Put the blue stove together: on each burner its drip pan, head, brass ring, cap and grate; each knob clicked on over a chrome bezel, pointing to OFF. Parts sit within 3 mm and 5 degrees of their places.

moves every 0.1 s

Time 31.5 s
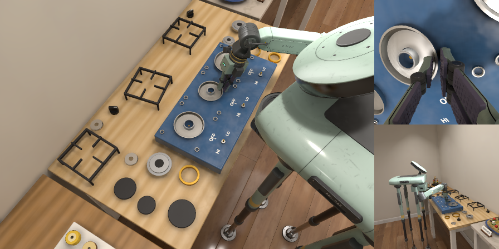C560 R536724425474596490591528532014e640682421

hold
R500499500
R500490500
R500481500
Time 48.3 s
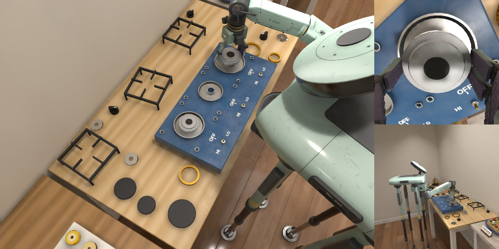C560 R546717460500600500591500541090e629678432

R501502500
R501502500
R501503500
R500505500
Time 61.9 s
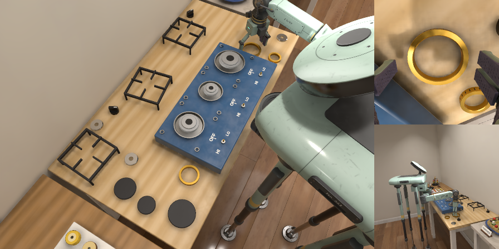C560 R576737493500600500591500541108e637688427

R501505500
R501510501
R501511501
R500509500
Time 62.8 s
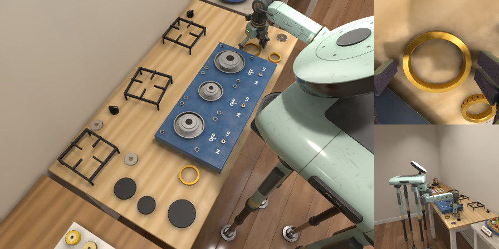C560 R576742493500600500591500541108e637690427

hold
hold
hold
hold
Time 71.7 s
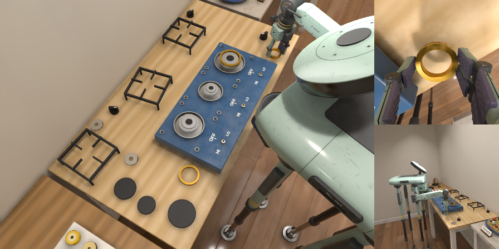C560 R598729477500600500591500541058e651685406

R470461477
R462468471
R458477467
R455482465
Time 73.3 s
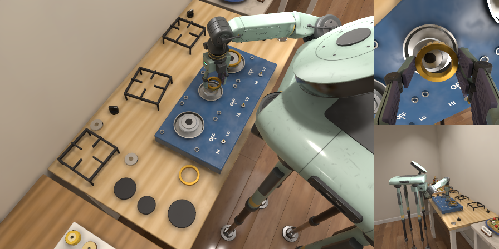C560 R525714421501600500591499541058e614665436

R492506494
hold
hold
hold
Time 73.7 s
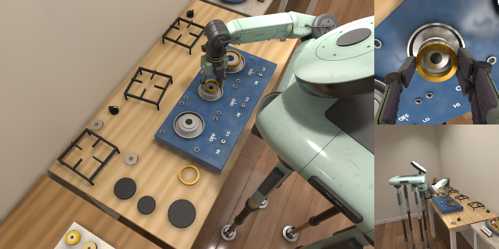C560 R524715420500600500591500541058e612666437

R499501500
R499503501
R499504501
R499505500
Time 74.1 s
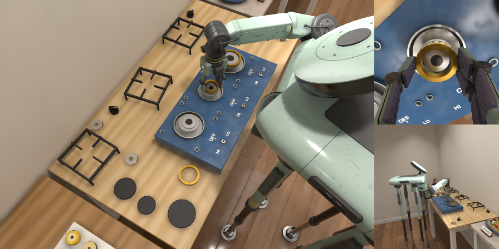C560 R524717421500600500591500541058e612666438

R500505500
R500505500
R500504500
R500503500
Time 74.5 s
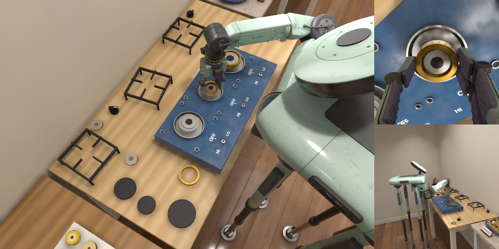C560 R524718420500600500591500541058e612667438

hold
hold
R500500500
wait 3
R500500500500500500513
hold
hold
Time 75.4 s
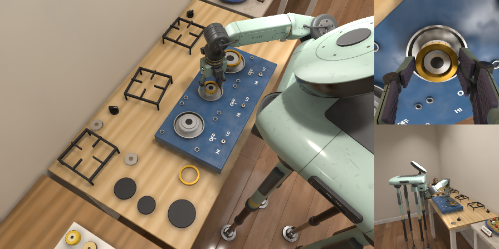C560 R524718420500600500591500541065e612667438

hold
hold
hold
R500495500500500500520
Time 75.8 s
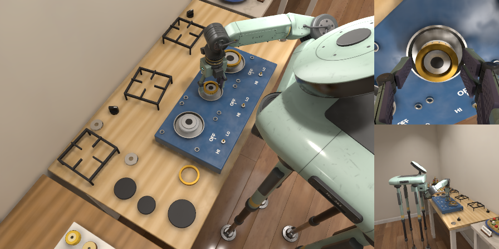C560 R524718420500600500591500541072e612667438

R500488498500499500500
R498483489500493500500
R494481477500485500500
R488487460500474500500
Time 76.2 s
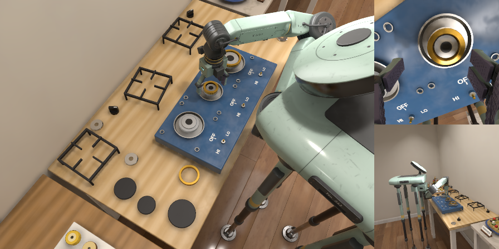C560 R522711413500600500583500555092e609664438

R483496446500466500500
R478500440500461500500
R477502439500460499500
R479503438499461500500
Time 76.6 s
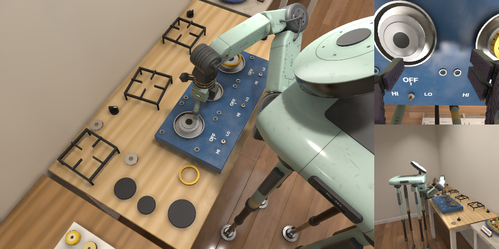C560 R513711387500600501539499592092e586660443

R482503436499460500500
R487503436499461500500e428493493
R491504436499461500500
R490510438499462500500
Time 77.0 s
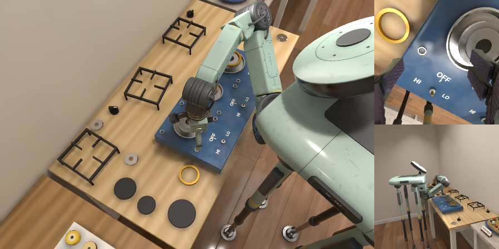C560 R507713360500600501480499598092e554655440

R488518442499464500500e430499474
R487528450498468500500e423525478
R489536458498473500500e420550481
R493540472499483500500e440551486
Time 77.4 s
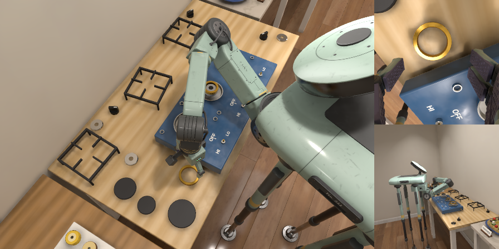C560 R503725339501600501440500580092e521664429

R496537486499492501500e470534493
R499527495499497501500e489517499
R500516499e497508501
hold
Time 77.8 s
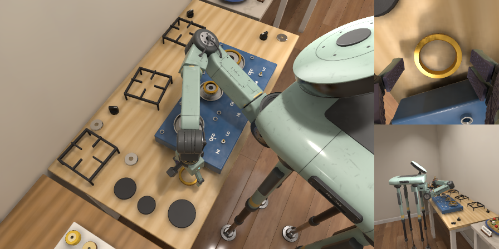C560 R502736337500600500436500577092e513674427

R500502500
R500500500
hold
R500501500
R499506501
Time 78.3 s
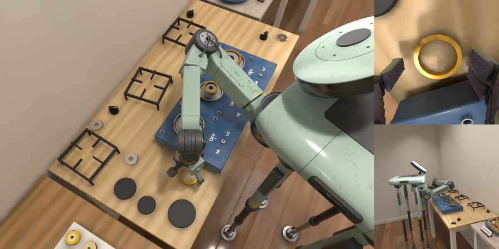C560 R502736337500600500437500577092e513674427

R499511502
R499512501
R500510500
R500506500
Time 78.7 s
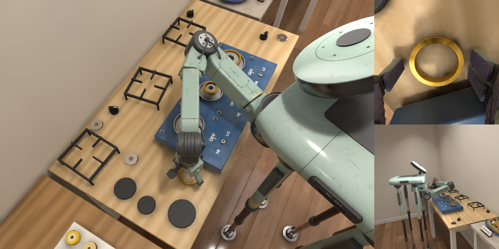C560 R502741338500600500437500577092e512676427

hold
hold
hold
R500500500500500500478
hold
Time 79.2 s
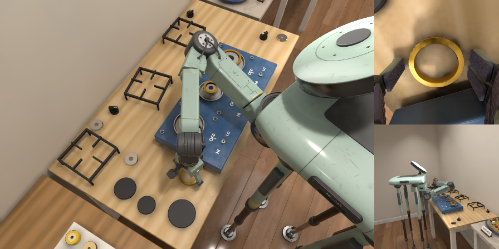C560 R502741338500600500437500577088e512676427

hold
hold
hold
hold
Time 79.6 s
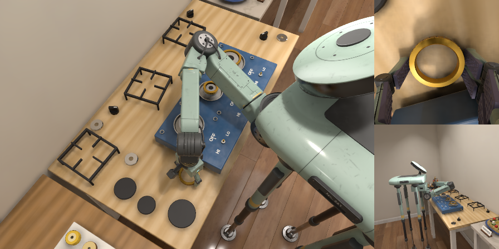C560 R502741338500600500437500577075e512676427

hold
R500500500500500500494
R500496500
R500490500
R500478500
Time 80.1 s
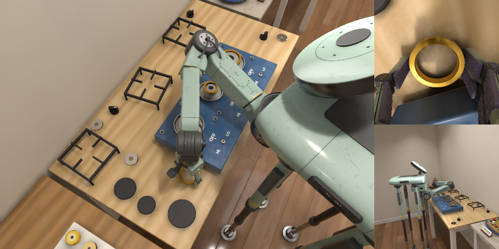C560 R502738338500600500437500577075e513675427

R500463501
R500456508
R500456521e519494514
R500464537
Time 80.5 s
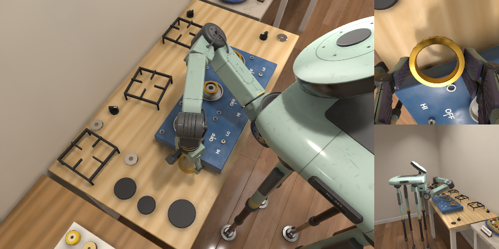C560 R502719344500600500436500577075e518670430

R499473552
R500484560e548516536
R500492562e558508532
R500498555e560497523
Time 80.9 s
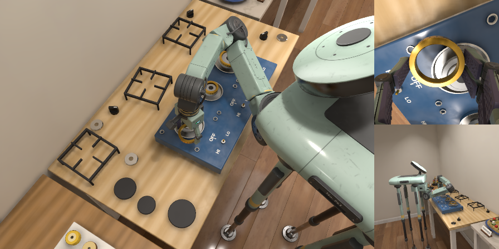C560 R502713369500600499437501577075e539676445

R500502546e549500516
R500505531e530505510
R499507518e518502505
R500505508e510497501
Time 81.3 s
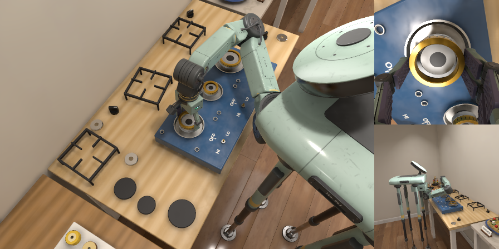C560 R502715381500600500437500577075e555677450

R500502502
hold
hold
hold
R500501500
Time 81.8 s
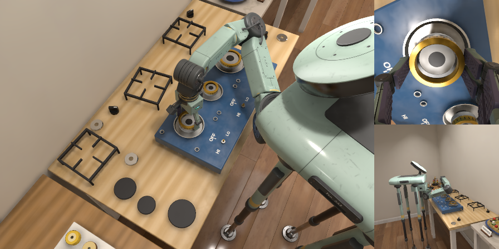C560 R502716381500600500437500577075e556676450

R501503500
R501504500
R500503500
R500503500
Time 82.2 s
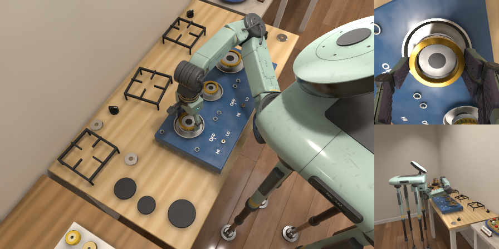C560 R502717381500600500437500577075e556677451

R500504500
R500504500
R500503500
R500502500
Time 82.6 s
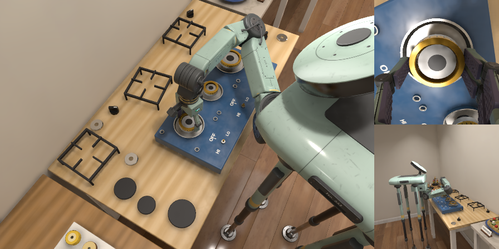C560 R502719381500600500437500577075e556677451

hold
hold
R500501500500500500513
hold
hold
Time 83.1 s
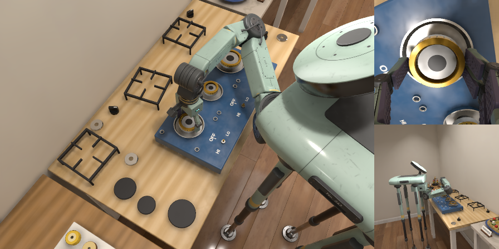C560 R502719381500600500437500577081e556678451

hold
hold
hold
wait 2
R500494500500500500508
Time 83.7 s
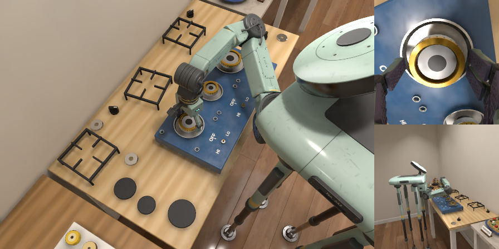C560 R502719381500600500437500577088e556678451

R498488498
R491485491
R482486482500501500500
R470494470500502500500
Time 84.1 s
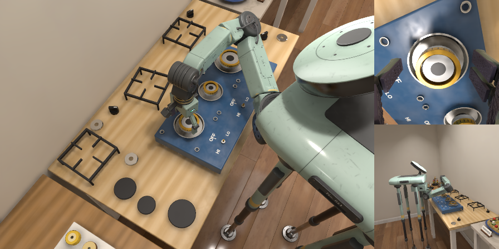C560 R496713376500600500438500578096e550673448

R461505461
R457513458500502500500
R456517458500502501500e442505470
R457519457500502501500e441517469
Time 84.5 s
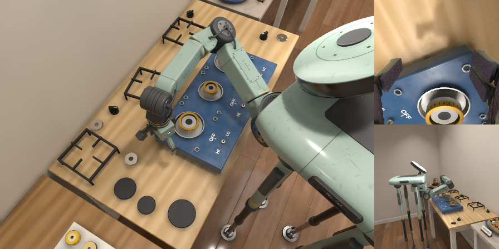C560 R478719357501600501440500580096e527669435

R457520458500502501500e448514466
R457519457
R457519457499502502500
R458519459
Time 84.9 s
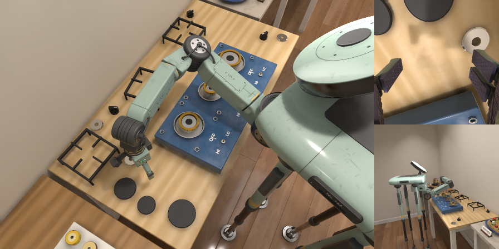C560 R459727339501600500442500581096e506673419

R460519461499502501500
R467517467
R474515475500501501500
R484511486
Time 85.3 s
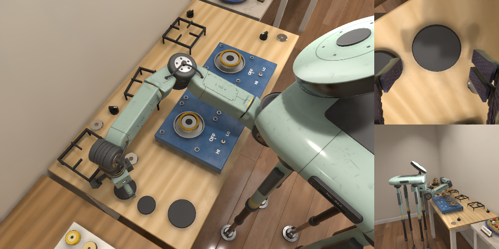C560 R446734326501600501443500582096e494677403

R493508494
R498505498
hold
hold
hold
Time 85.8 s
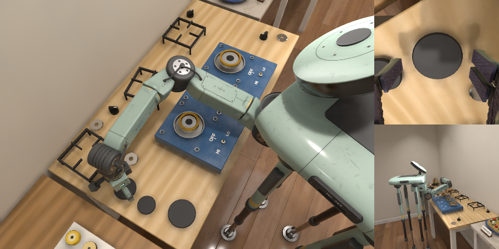C560 R445735325500600500443500582096e493678401

R500506501
R500512501
R500513501
R500509500
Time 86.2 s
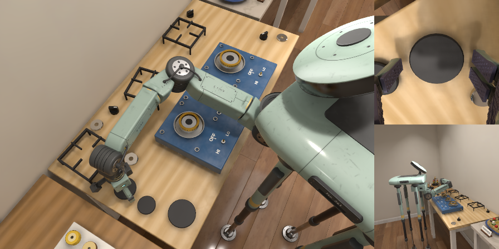C560 R445739325500600500443500582096e493680402

R500505500
hold
hold
R500500500
R500500500500500500478
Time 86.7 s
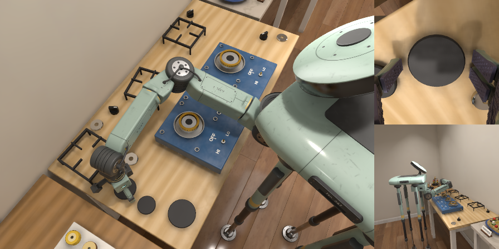C560 R445741325500600500443500582096e493680402

hold
hold
hold
hold
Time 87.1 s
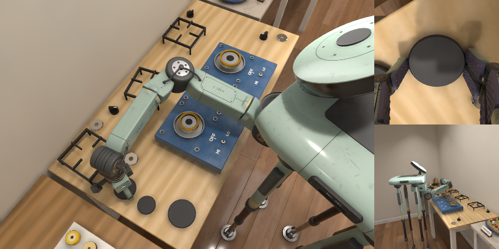C560 R445741325500600500443500582079e493680402

hold
hold
R500500500500500501494
R500499500
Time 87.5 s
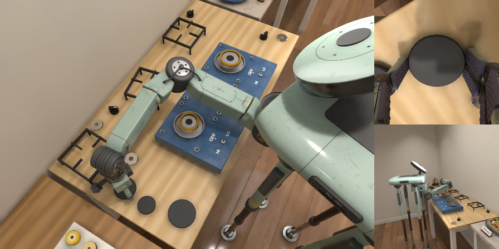C560 R445740325500600500444500583079e493680402

R500495501500500500500
R503489503
R511481510
R520476520
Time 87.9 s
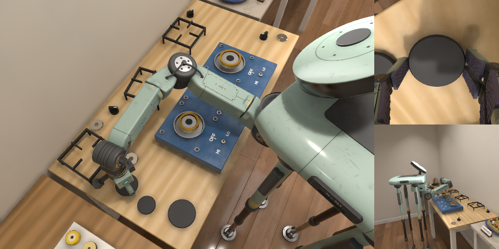C560 R448735328500600500443500582079e495678404

R530474530
R538475537
R540475540
R541475540e537492538
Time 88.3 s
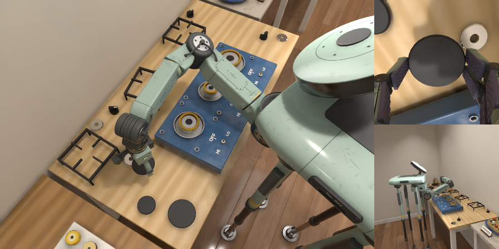C560 R464724344499600500444499583079e508671420

R542474541e540495538
R542475542
R542478541
R543480541
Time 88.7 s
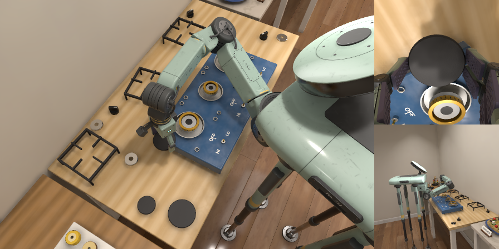C560 R483714362499600500444499583079e527670437

R542487541
R540494540
R534500533
R527503526e537510514
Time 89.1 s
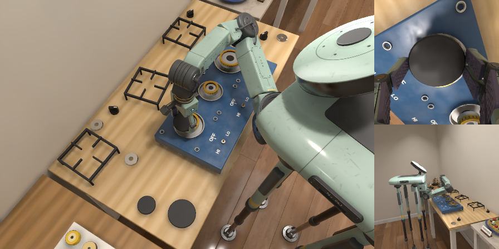C560 R499712378499600500443500583079e549674448

R515505516e527500506
R507505507e517495502
R503503502e508496500
hold
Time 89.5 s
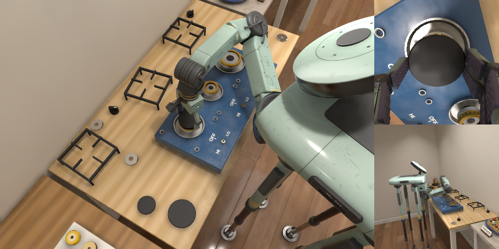C560 R502714381500600500443500582079e557674450

hold
hold
R499500500
R499502501
R499503501
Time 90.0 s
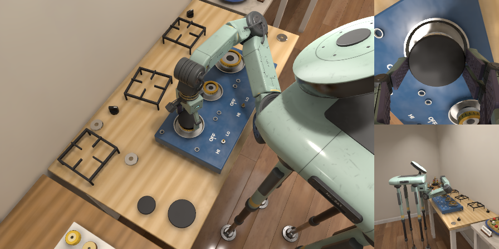C560 R502714381500600500443500582079e557674450

R500504501
R500505500
R500505500
R500504500
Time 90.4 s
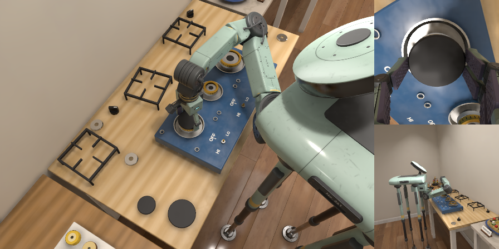C560 R502717382500600500444500583079e557675450

R500502500
hold
R500500500
hold
R500501500500500500513
hold
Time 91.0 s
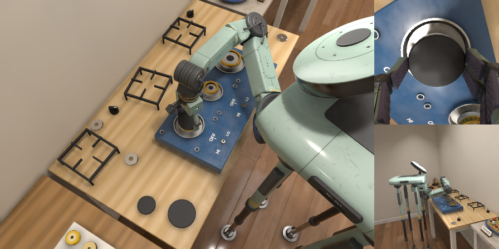C560 R502717382500600500444500583080e557675450

R500500500
hold
hold
hold
